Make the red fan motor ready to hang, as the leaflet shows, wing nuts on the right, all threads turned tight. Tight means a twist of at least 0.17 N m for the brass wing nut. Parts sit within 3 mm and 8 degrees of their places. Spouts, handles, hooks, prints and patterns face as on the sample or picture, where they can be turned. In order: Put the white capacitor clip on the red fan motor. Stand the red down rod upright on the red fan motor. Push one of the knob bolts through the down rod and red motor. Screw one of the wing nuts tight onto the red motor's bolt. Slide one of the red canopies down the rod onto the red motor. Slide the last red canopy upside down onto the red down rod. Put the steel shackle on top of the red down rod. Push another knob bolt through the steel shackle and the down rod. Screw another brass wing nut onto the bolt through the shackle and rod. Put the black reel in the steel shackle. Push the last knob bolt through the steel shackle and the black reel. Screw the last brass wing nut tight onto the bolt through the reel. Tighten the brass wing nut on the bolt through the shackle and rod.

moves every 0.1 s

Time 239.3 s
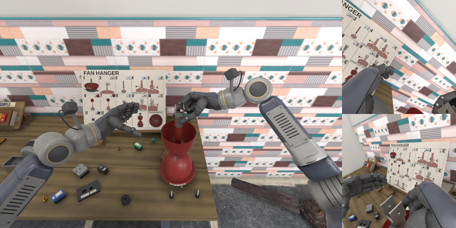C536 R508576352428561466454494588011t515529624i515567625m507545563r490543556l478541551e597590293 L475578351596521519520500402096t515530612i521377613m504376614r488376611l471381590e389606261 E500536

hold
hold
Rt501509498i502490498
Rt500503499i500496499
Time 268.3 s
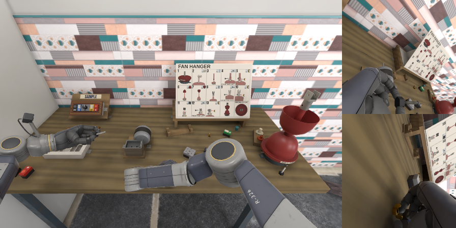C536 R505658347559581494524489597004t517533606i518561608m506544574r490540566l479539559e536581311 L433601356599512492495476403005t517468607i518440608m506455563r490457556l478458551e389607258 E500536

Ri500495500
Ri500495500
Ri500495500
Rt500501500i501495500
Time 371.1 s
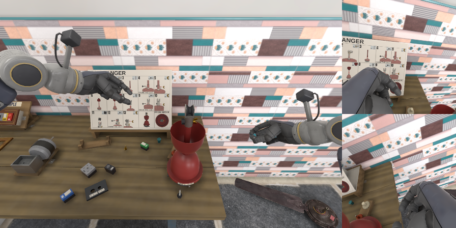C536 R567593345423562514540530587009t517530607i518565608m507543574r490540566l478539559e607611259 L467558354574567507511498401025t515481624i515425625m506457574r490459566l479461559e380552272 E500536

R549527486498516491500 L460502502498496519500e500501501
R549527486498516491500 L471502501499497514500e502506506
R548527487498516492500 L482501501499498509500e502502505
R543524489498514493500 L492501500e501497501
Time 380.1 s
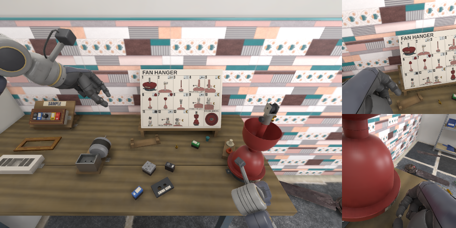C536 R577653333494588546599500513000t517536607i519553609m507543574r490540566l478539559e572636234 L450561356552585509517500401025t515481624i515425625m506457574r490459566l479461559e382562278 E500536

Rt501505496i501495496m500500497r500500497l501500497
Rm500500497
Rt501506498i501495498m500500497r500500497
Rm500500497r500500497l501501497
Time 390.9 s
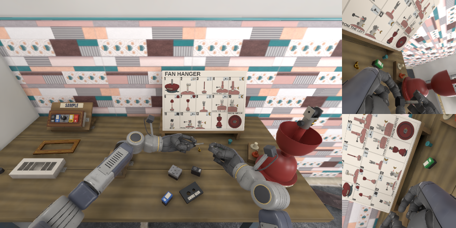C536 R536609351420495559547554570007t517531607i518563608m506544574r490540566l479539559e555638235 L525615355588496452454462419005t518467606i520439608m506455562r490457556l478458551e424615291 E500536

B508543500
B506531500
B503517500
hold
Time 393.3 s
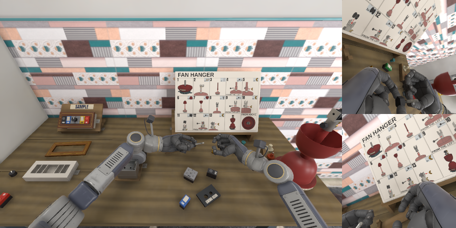C536 R542620361412540525524491597007t517531607i518563608m506544574r490540566l479539559e597623248 L525615355588496452454462419005t519467607i519440608m506455562r490457556l478458551e426615291 E500536

R505510510514484476500
R505510510514484476500
R504510510514485476500
R504510510514485476500
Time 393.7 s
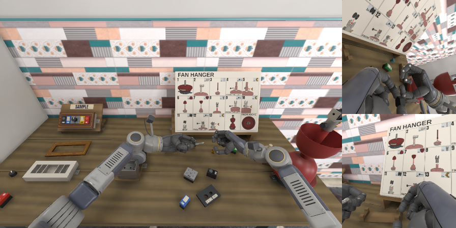C536 R545626366427566517493468595007t517531607i518563608m506544574r490540566l479539559e601617258 L525615354588496452454462419005t519467607i519440608m506455562r490457556l478458551e426615291 E500536

R504510509514485476500e506485521
R503510509514485476500e505485520
R503511509514485476500e503487520
R503512509514484476500e501488519
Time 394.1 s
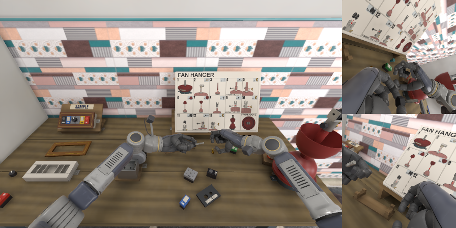C536 R548631370451585518458459581007t517531607i518563608m506544574r490540566l479539559e603611267 L525615354588496452454462419005t519467607i519440608m506455562r490457556l478458551e426615291 E500536

R504512509514484476500e500488518
R504511508514485476500e500489516
R503512508514485476500e499490514
R503512508514485476500e499490514
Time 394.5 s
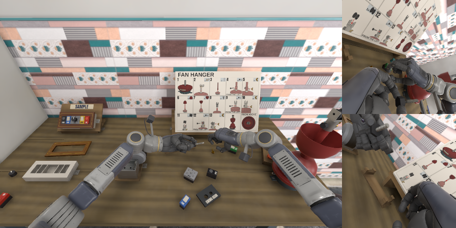C536 R551638375479594528427466558007t517531607i518563608m506544574r490540566l479539559e604606273 L525615354588496452454462419005t519467607i519440608m506455562r490457556l478458551e426615291 E500536

R503512508514485476500
R504512507512487479500
R503510506510489482500
R502506504507492487500
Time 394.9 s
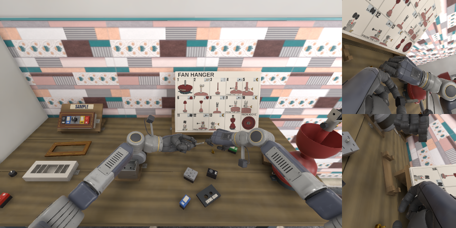C536 R554643379502590543408484537007t517531607i518563608m506544574r490540566l479539559e603603277 L525615354588496452454462419005t519467607i519440608m506455562r490457556l478458551e426615291 E500536

R500503501505495492500
R500501500
R500500499501499499500
hold
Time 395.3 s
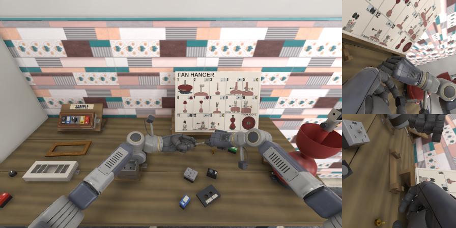C536 R554644380506588548406490531007t517531607i518563608m506544574r490540566l479539559e603603278 L525615354588496452454462419005t519467607i519440608m506455562r490457556l478458551e426615291 E500536

R499499499
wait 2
R499498499
R498498499 Lt500484492
hold
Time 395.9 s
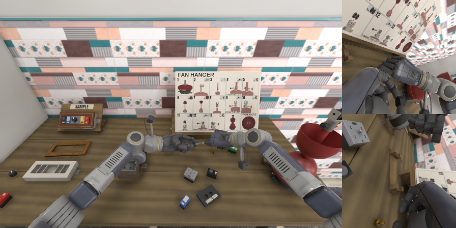C536 R554644380506588548406490531007t517531607i518563608m506544574r490540566l479539559e603603278 L525615354588496452454462419005t519467607i519440608m506455562r490457556l478458551e426615291 E500536

hold
hold
R500506503
R501514507
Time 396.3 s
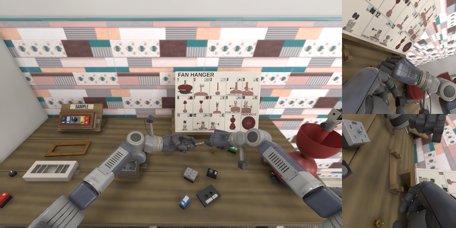C536 R554644380506588548406490531007t517531607i518563608m506544574r490540566l479539559e602603278 L525615354588496452454462419005t518467607i519440608m506455562r490457556l478458551e426615291 E500536

R501521510
R501524512
R501522511500500500500e488502511
R501517509
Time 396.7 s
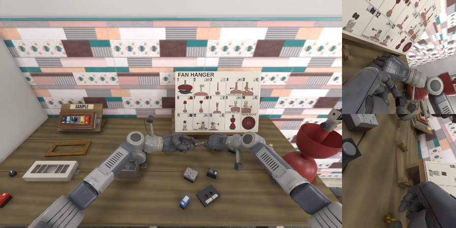C536 R554654385506588547406490531007t517531607i518563608m506544574r490540566l479539559e597606282 L525615354588496452454462419005t518467607i519440608m506455562r490457556l478458551e426615291 E500536

R501511506500500500500
R500508503
R499504501
R499500500
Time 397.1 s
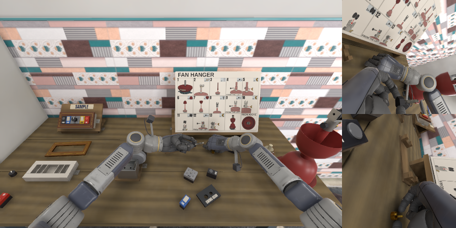C536 R555659388506588547406489531007t517531607i518563608m506544574r490540566l479539559e594606284 L525615354588496452454462419005t518467607i519440608m506455562r490457556l478458551e426615290 E500536

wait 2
R500499499
Rt500504500i500496500
Rt500505500i500495500
Ri500495500
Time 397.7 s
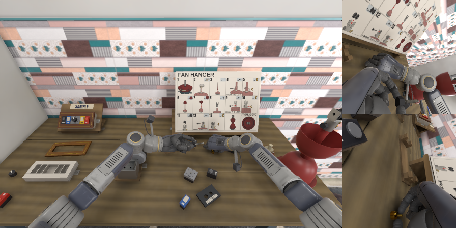C536 R555659388506588547406489531001t517535607i518559608m506544574r490540566l479539559e594606284 L525615354588496452454462419005t518467607i519440608m506455562r490457556l478458551e426615291 E500536

Ri500495500
Ri500495500
Rt500501500i500495500
Rt501502499i501495499
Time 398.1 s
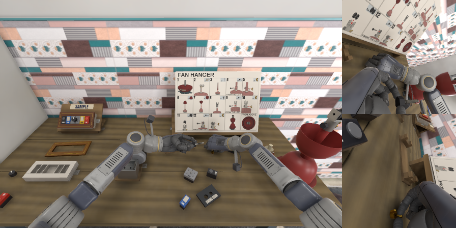C536 R555659388506588547406489531000t517537607i519554608m506544574r490540566l479539559e594606284 L525615354588496452454462419005t518467607i519440608m506455562r490457556l478458551e426615291 E500536

Rt500503499
Rt500499500i500499500
Rt501505497i501495497m500500499r500500499l500500499
Rt501511493i502490493m500500497r500500497l501500497
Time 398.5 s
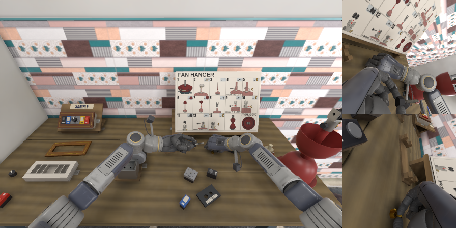C536 R555659388506588547406489531000t518538606i519552608m507544574r490540565l478539559e594606284 L525615354588496452454462419005t518467607i519440608m506455562r490457556l478458551e426615291 E500536

Rt502515490i503486490
Rt502513492m500500497r500500497
Rt502513493m500500497r500500497l501500497
Rm500500497
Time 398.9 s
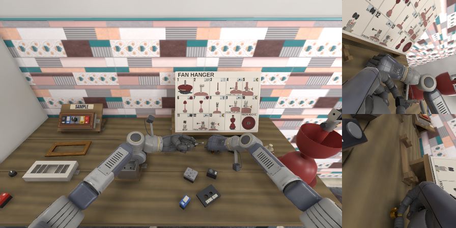C536 R555659388506588547406489531000t517539605i520551607m507544570r490540562l479539556e594606284 L525615354588496452454462419005t518467607i519440608m506455562r490457556l478458551e426615291 E500536

Rm500500497r500500497
Rm500500497r500501497l500500498
R499498499 L499498499
R499495499m500500497r500501497l500501498 L495495499500499502500
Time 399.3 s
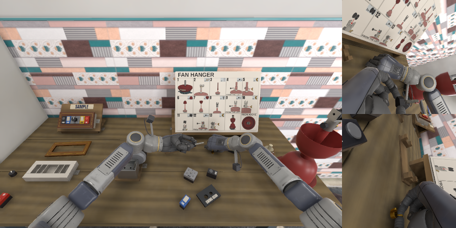C536 R555659388506588547406489531000t517540605i519551607m507544567r490541559l479539553e594606284 L525615354588496452454462419005t518467607i519440608m506455562r490457556l478458551e426615290 E500536

R500490499 L489490499501498504500
R499481497500501501500t503513493m500500497r500501498 L481481498502497506500
R498473494499501502500 L473473498503496509500
R496464489499502505500m500501498r500501499l500501499e513491494 L466466499503495512500
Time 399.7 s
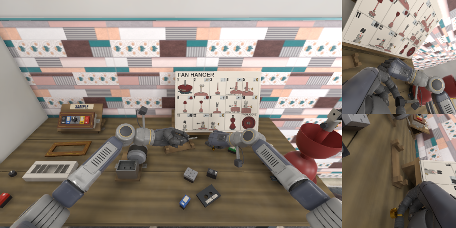C536 R554650387504588546406487533000t517540605i519551607m507544564r490541557l479540552e597604283 L515606354590508457464460416005t518467607i519440608m506455562r490457556l478458551e418612290 E500536

R495456483498503509500e517491490 L463462499503494513500
R493452476497504513500e517494485 L462460498503494513500e465465503
R491450472496505515500r499502499l500501500e516497482 L462461498503494514500
R490448471496506516500e515497482 L462461498503494514500
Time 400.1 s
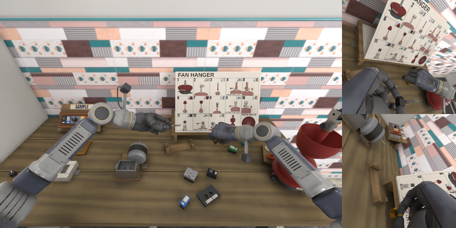C536 R551631378492590543412473539000t517540605i519551607m507545563r490542556l478541551e605602276 L501592355590527466479458411005t518467607i519440608m506455562r490457556l478458551e402597291 E500536

R490448470496506516500 L462462498503494513500
R491448470496505516500 L466465499503495512500
R491448470496505516500e510497484 L472470499503496510500
R490449470496506517500e510495485 L480478499502497507500
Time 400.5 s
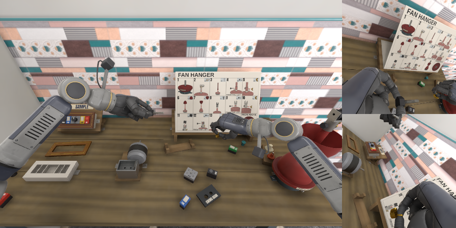C536 R546608365474588540424455548000t517540605i519551607m507545563r490543556l478542551e611601268 L486577355586544475494460408005t518467607i519440608m506455562r490457556l478458551e394581290 E500536

R490449470496506517500e509496486 L488487499501498505500
R491448469496506517500e508495488 L494494499
R490449469495505516500e508493490
R490449470496505516500e508491491
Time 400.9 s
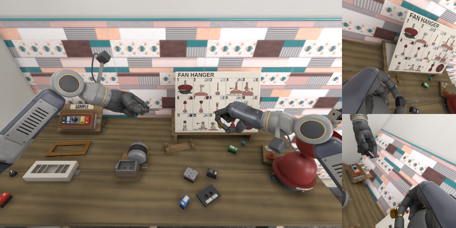C536 R540582350454580538445441558000t517540605i519551607m507545563r490543556l478542551e615598262 L482574355585548477498461408005t518467607i519440608m506455562r490457556l478458551e392578290 E500536

R490450470496506516500e508490492
R491455472496505515500e507490494
R492462477497504513500e506490496
R495473484498503509500e505492497
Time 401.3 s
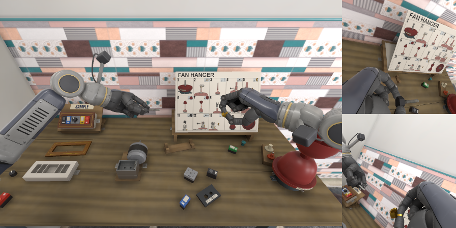C536 R537565340442572538461434564000t517540605i519551607m507545563r490543556l478542551e618593258 L482574355585548477498461408005t518467607i519440608m506455562r490457556l478458551e392578290 E500536

R497483489499502506500e502494499
R498492494
R499497498500500501500 L500499499
hold
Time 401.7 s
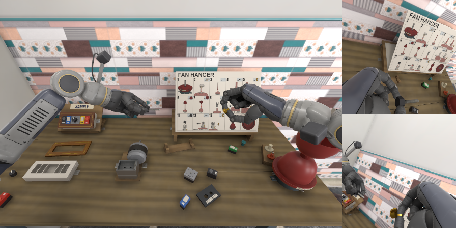C536 R536560337439569539466433566000t517540605i519551607m507545563r490543556l478542551e619592258 L482574356585548477498461408005t518467607i519440608m506455562r490457556l478458551e392578290 E500536

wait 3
R500500499
R501500499
hold
hold
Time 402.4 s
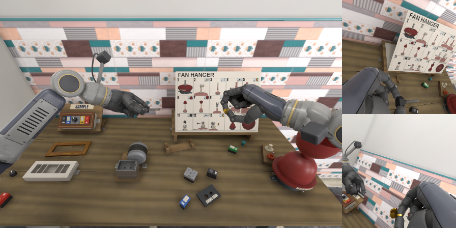C536 R536560337439569539466433566000t517540605i519551607m507545563r490543556l478542551e619592258 L482574355585548477498461408005t518467607i519440608m506455562r490457556l478458551e392578290 E500536

hold
B500498500
B500492500
B499484500
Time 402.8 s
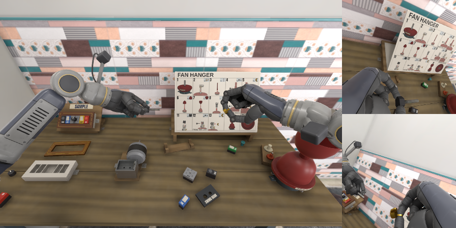C536 R536560337439569539465433566000t517540605i519551607m507545563r490543556l478542551e619592258 L482574355585548477498461408005t518467607i519440608m506455562r490457556l478458551e393578290 E500536

B499475500
R504500498 B499467500
B499460500
B498454500
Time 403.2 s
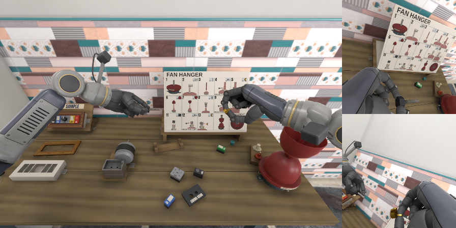C536 R536560337439569539466433566000t517540605i519551607m507545563r490543556l478542551e620592257 L483574355585548477498461408005t518467607i519440608m506455562r490457556l478458551e393577290 E500536

B498448500
B497443500
B497439500
B497437500
